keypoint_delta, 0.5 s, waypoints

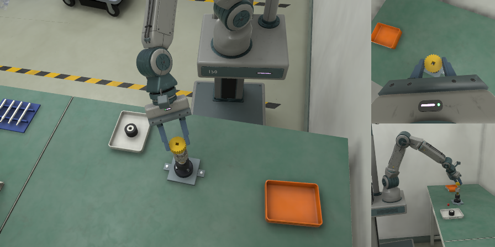R -84 718 400, 17 80 -58, -96 0 -28, 45. Camera 1702, -7 84 54, 100 8 0

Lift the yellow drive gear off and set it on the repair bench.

R417524475486499492504500503
